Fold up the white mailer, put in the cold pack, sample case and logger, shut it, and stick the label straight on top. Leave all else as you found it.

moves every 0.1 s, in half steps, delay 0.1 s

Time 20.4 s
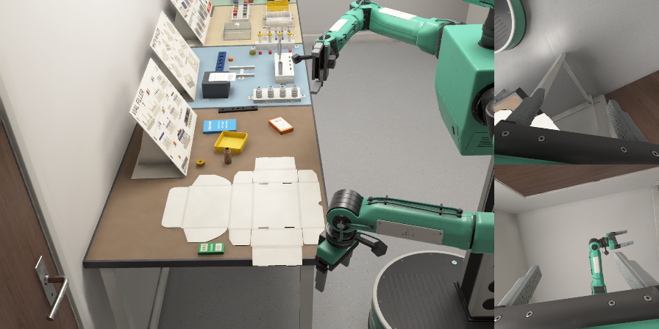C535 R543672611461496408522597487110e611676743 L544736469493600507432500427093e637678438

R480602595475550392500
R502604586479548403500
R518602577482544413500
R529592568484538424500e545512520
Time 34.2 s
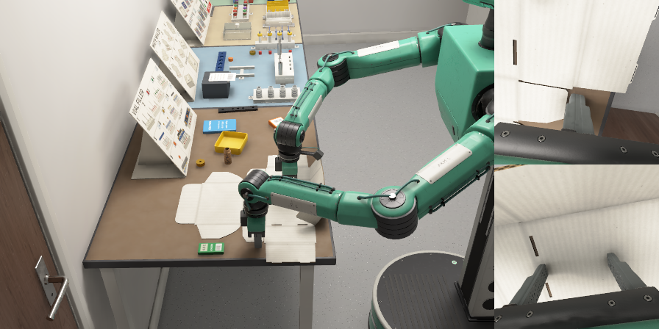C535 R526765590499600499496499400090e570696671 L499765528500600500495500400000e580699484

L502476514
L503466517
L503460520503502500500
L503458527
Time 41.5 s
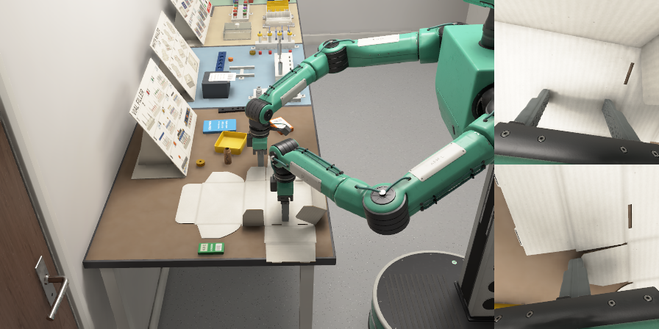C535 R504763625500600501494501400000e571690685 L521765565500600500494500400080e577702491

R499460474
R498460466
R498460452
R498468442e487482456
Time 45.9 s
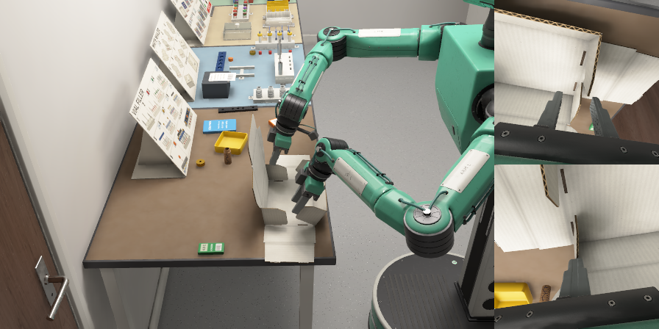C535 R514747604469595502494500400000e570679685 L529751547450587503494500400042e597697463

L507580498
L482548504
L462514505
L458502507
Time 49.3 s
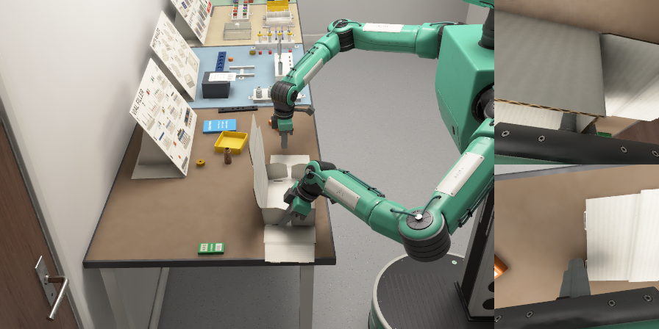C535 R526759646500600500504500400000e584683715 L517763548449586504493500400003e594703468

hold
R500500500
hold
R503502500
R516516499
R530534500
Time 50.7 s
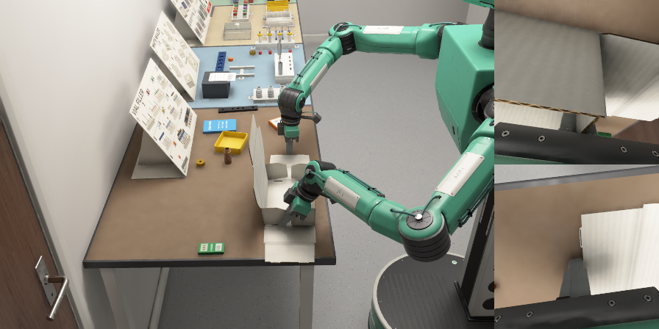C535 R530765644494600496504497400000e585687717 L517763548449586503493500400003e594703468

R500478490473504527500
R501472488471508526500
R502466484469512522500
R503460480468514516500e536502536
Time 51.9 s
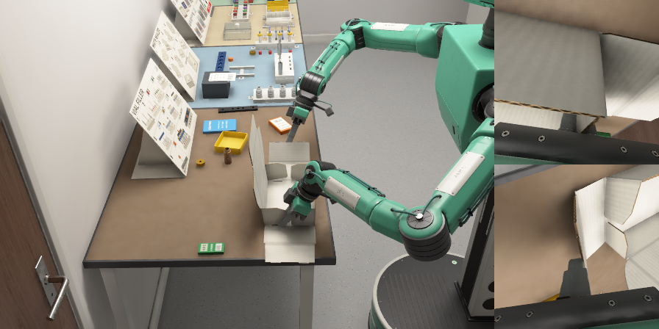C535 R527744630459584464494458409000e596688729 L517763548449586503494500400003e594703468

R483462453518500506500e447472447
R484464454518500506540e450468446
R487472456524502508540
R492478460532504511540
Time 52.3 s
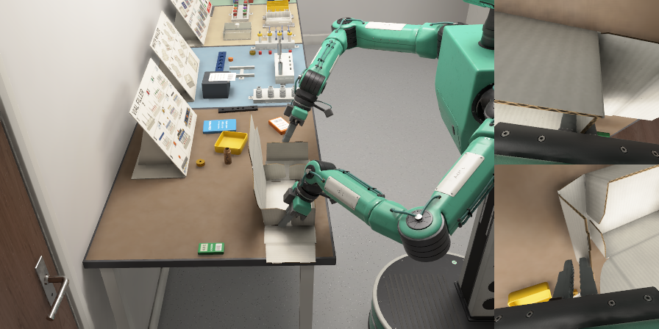C535 R524737620455586477495472404031e585682717 L517763548449586503495500400003e594703468

R498486472532504514540
R499492487528504516531
R499492477527502514500
R497490453525500513500
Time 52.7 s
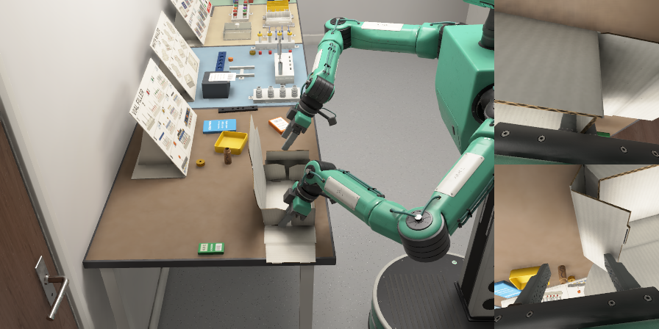C535 R524735616447584495494490401080e579679708 L517763548449586503494500400003e594703468

R498506439517500507500e465492422
R498528442508500503500
R497548456
R498560469
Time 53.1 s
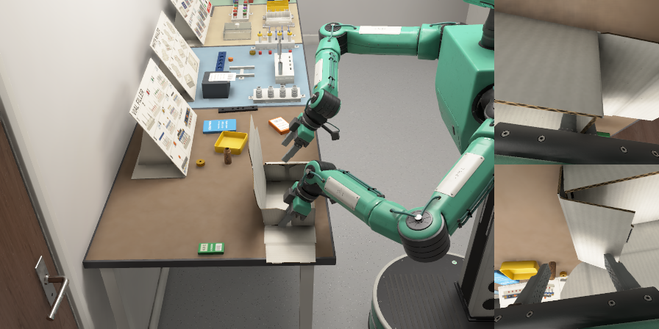C535 R523739604442581504494500400080e572678693 L517763548449586503494500400003e593703468

R501562488
R502560504e502530497
R501558518e506524509
R503552530500500500460
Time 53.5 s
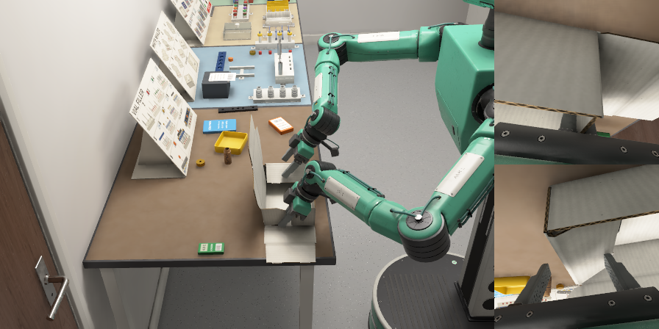C535 R523752602442582503494500400080e571685688 L517764548449586503494500400003e594703468

R502534524500500500460
R501512508501500498460
R499502502501500498460
R499498502500500500467
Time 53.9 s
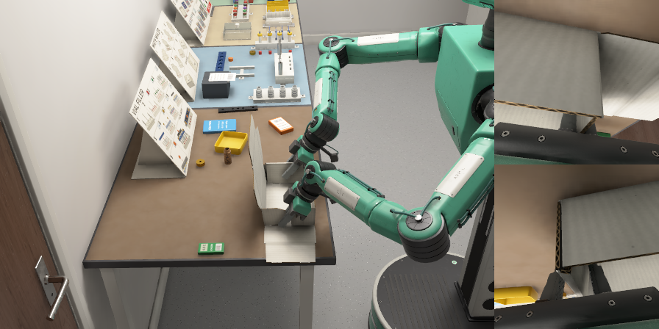C535 R523758604443582502495499400023e573689690 L517764548449586504494501400003e594703468

R498498506
R499498504
R499498502504502501500
hold
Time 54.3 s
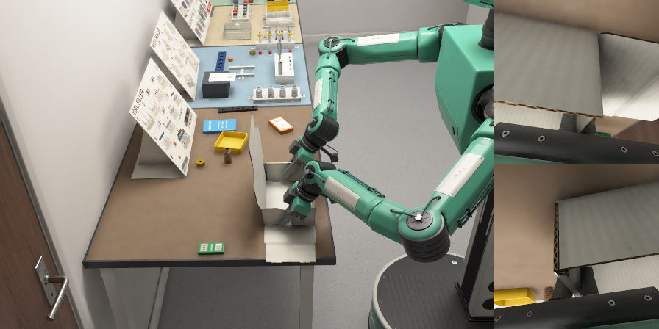C535 R523758604443582502495499400010e573690690 L517764548449586503494500400003e594703468

R499498502
hold
hold
hold
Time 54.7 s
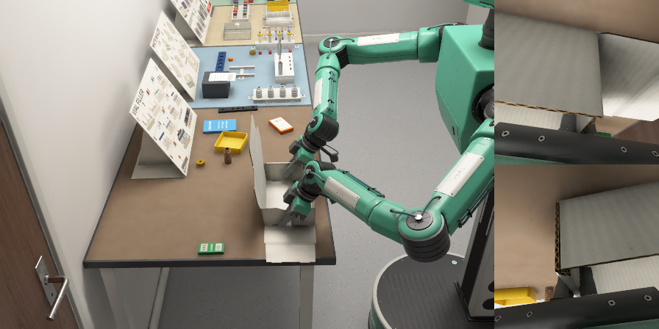C535 R523758604443582502495499400009e573690690 L517764548449586503494500400003e594703468

R500508500502502501507 L502510497499500502507
R500516500
R500522500
R500530500
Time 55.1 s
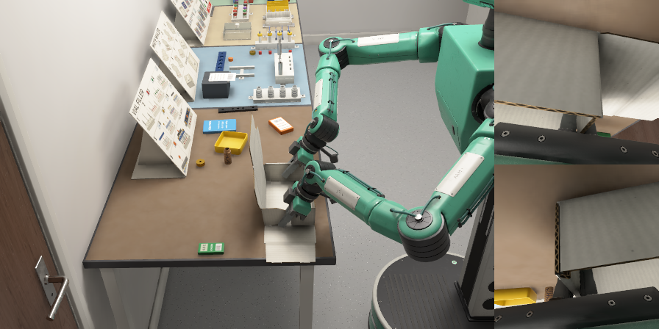C535 R523759604442582502495499400010e573690690 L517764548449586503494500400003e594703468

R500532500
R502536501
R500542500e499516487
R499546502
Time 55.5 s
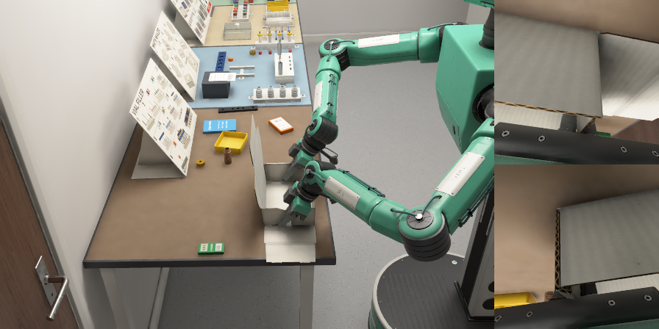C535 R523761604444583502495499400010e573692690 L517764548449586503494500400003e593703468

R497544500
hold
R496542502
hold
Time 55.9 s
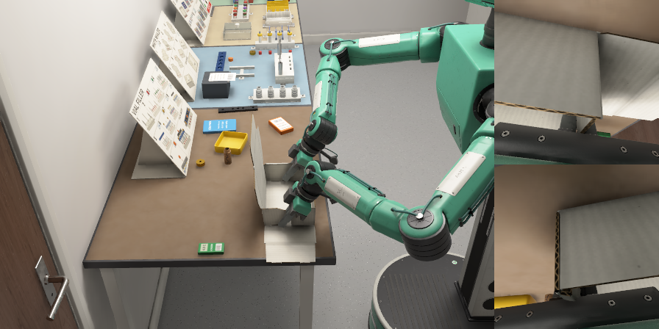C535 R524762604445584502495499400010e573691689 L517764548448586503494500400003e593703469

hold
hold
R494542501
hold
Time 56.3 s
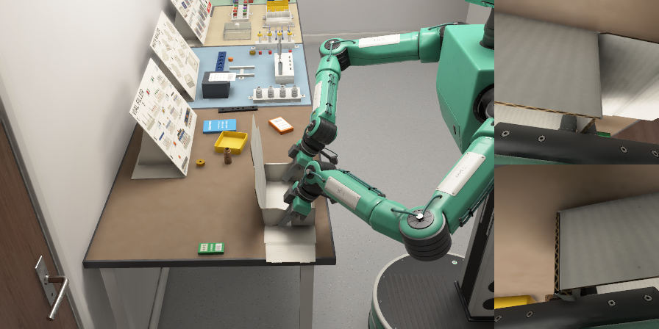C535 R524762604446584502495499400010e573691689 L517764548448586503494500400003e593703469

R494544501
hold
R494546501
hold
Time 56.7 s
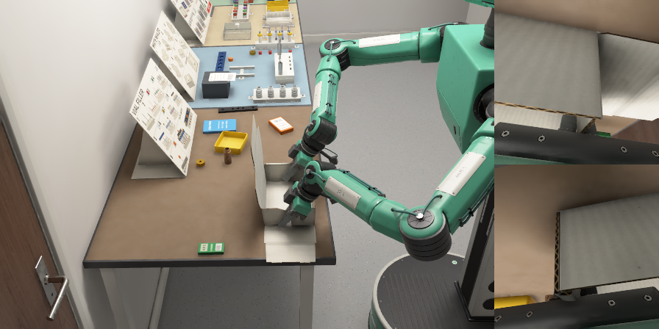C535 R524762604446584502495499400010e573692689 L517764548448586503494500400003e593703469

hold
R494546501
hold
hold
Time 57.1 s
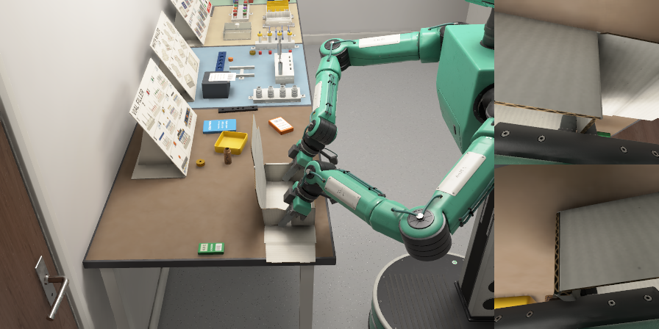C535 R524762604446584502495499400010e573692689 L517764548448586503494500400003e593703469

R494528501503500510490 L500504497500500500525
R496512502 L498496499
R494508501
R496506499 L503494500
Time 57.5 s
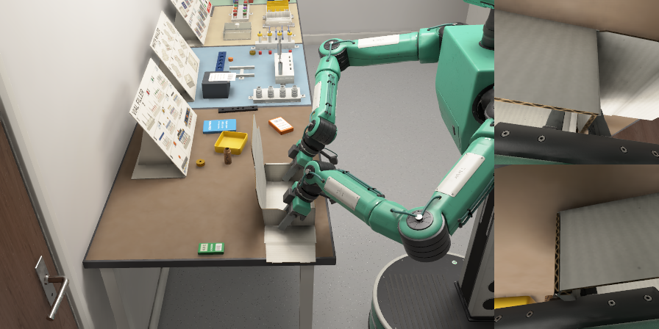C535 R524762604446584502495499400009e573692689 L517763548449586503494500400028e594703468

L513484499
L520470497
L520450497
L514432498
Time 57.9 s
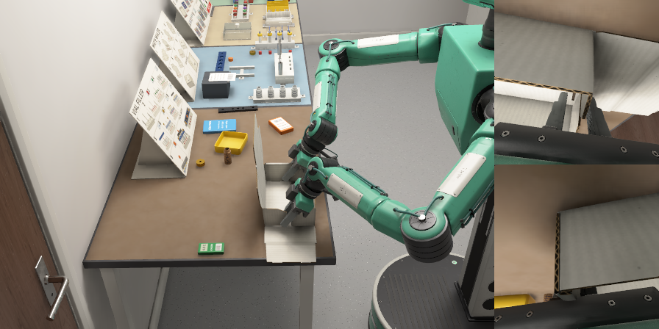C535 R523762604445583502495499400009e573692689 L519759547448586503494500400028e595701467

R498510503 L512422501e495466494
R498510506 L512428504e494466495
R492510524 L503454520
R488510543 L493486540
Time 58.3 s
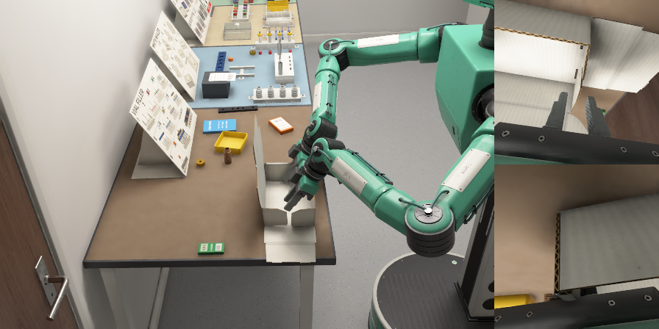C535 R523762604445583502495499400009e573692689 L522743548448585503494500400028e595695464

R484510555e511496535 L487500552
R484510560e513494537 L487500555
R485510558e515496538 L489498552
R486510554 L489498542500500497500
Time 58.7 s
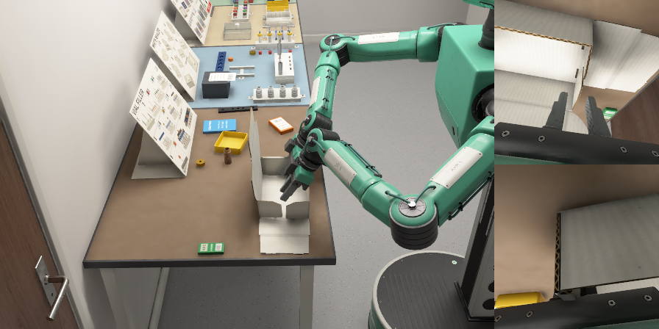C535 R520762615445583502494499400009e576689698 L519743559448586503494500400028e586696474

R490510537 L481500506499502487500
R496510519 L472500464498506479500
L479504430497506473500
R498510506 L493510418497506470472e517482473
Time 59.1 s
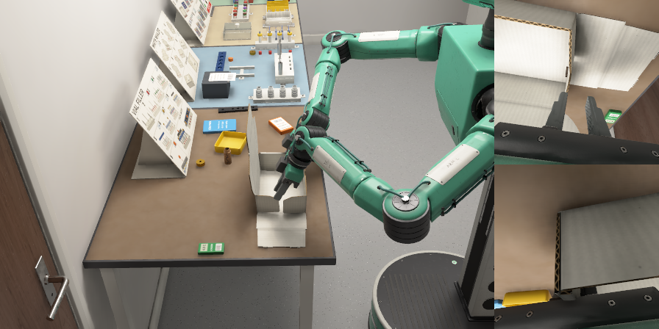C535 R519762619445583503494499400009e577689701 L514743556459591503492499400028e585695475

L500518416496506472500e517482473
L501526417496506472500
L502538422497504470500
L504546426497504470500
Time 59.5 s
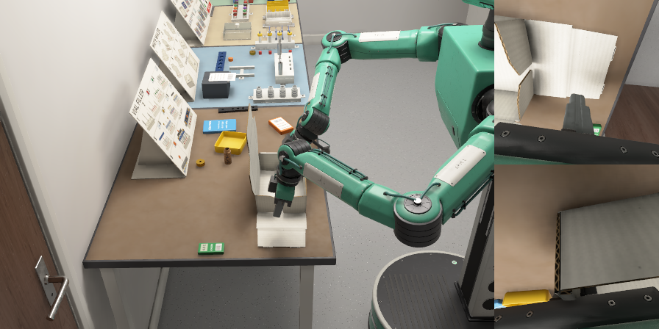C535 R519762619445583503494499400009e577689702 L514749535482598502487500401000e589692469

L506552430496506472500
L504548436496506475500
L503528462497502483500
L503508490499500494500
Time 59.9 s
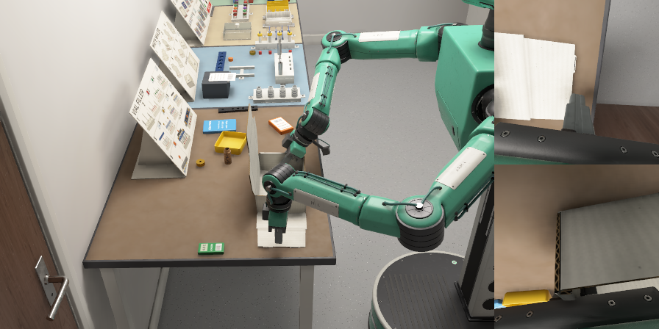C535 R519762619445584503494499400009e577689702 L514759522500600500484500401000e590694469

hold
hold
L507520498
L512538497
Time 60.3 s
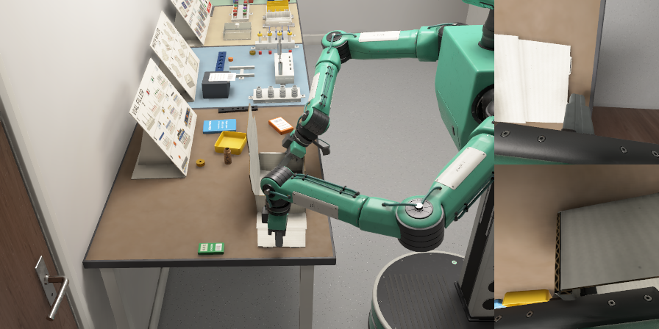C535 R519762619445583503494499400009e577689702 L514759522500600500484500401000e590694468

L510536500
L504520508
L502508514
L501500518
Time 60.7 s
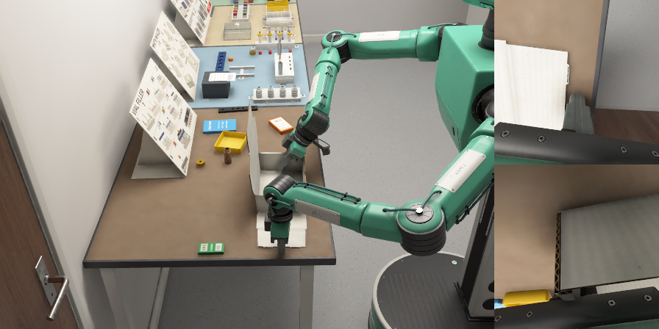C535 R519762619445583503494499400009e577689702 L516765521500600500484500401000e591697468

L501496516505500506500
L501490508511500515500e517496480
L501484506519500521500
L501480506525498523500
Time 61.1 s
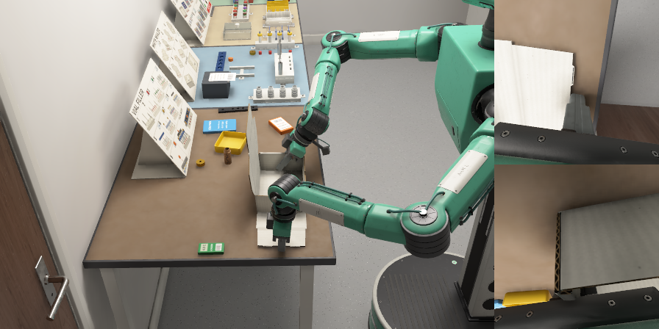C535 R519762619445583503494499400009e577689702 L516764523491599508484506402000e595697464

L502476507528494523500
L501470508529490521500
L501466513531488515500
L501462516532486511500
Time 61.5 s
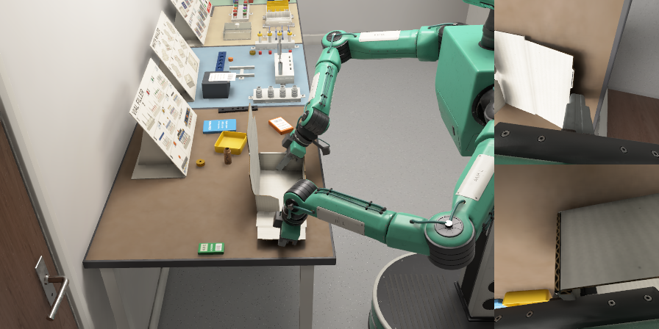C535 R519762619445583503494499400009e577689702 L516759524476594525487523403000e603697458

L503464517528488506500
L503468517522490504500
L503470517519492501500
L500470520516494502500
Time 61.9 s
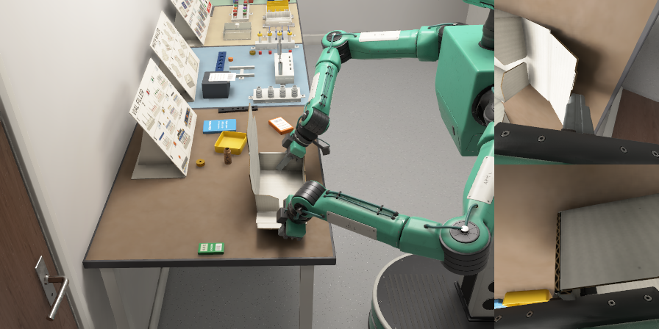C535 R519762619445583503494499400009e577689702 L517752528469586540494541409000e610697453

L495464538508494506500
L490456557496494509500e471490516
L488458561489496509500
L489464556484498508500
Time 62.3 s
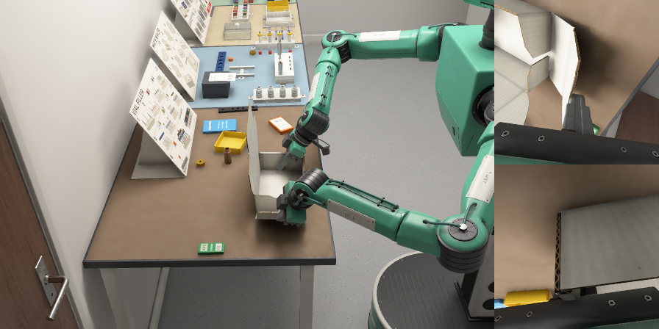C535 R519762619445584503493500400009e577689702 L515744536464583541496543410000e608696454

L491466550482500507500
L491466546480500507540
L495474544475498511540
L499480542469498515540
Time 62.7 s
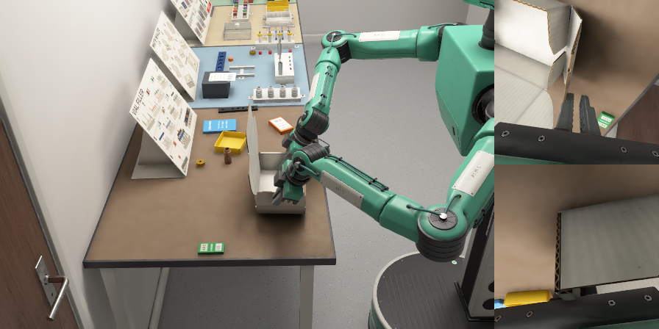C535 R519762619445584503493500400009e577689701 L513736547457586527494527404031e597693462

L501488526471496516540
L502494514473496517530
L503492530475498517500
L503492554479500515500
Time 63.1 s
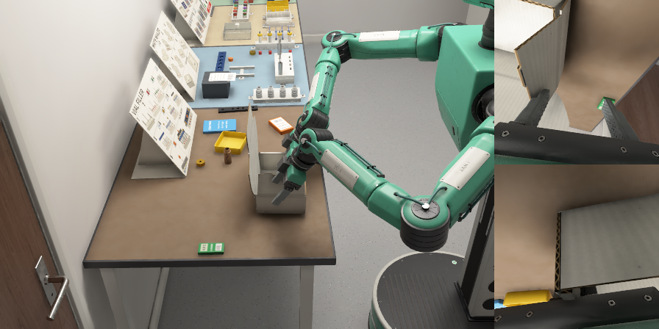C535 R519762619445584503494500400009e577689701 L513735551447585510494508400079e592693466

L504510562486500509500e459504549
L504532560
L505550548
L504560535
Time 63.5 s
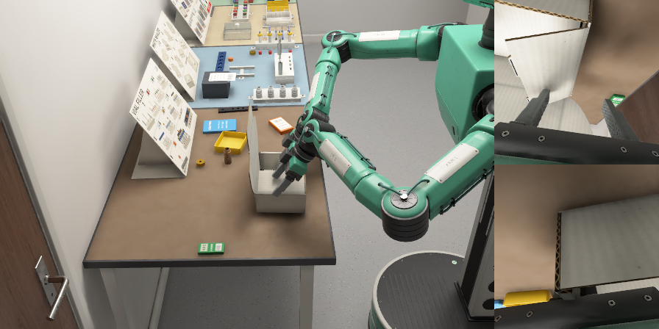C535 R519762619445584503494499400009e577689702 L514739563442582502495499400079e584694476

L504562515
L502560497
L501558478
L500552473500500500460
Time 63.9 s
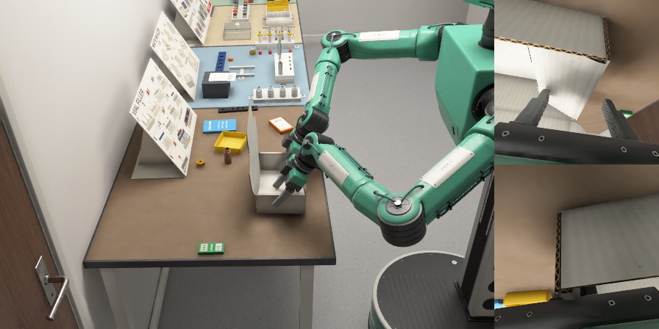C535 R519762619445584503494499400009e577689701 L514751565442582503494500400079e584701479

L501534481500500500460
L499512494498500499460e499500502
L499500502498500499460e494494505
L498502496497498500465
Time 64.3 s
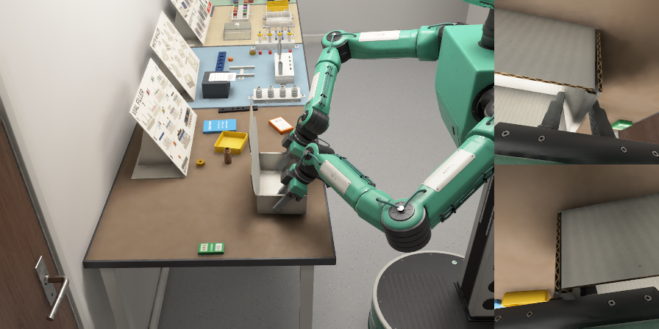C535 R519762619445583502495499400009e577689701 L514757564443582505493501400025e586704478

L497502490497498500500
hold
hold
hold
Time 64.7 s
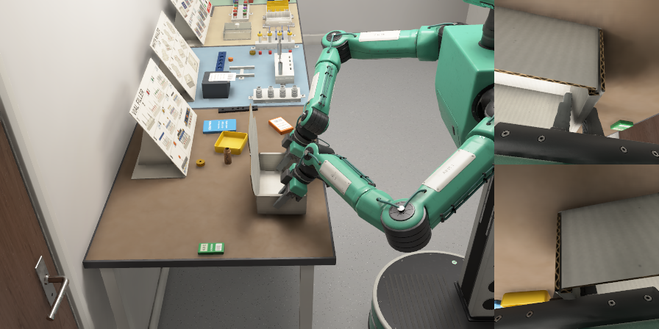C535 R519762619446584502495499400009e577689701 L514757563443582506494502400014e586704477

L500504497
hold
hold
hold
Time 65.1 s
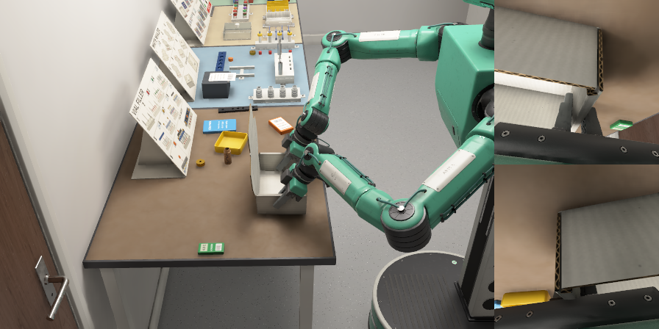C535 R519762619446584502495499400009e577689701 L514757563443582505494502400012e586703477

hold
hold
hold
hold
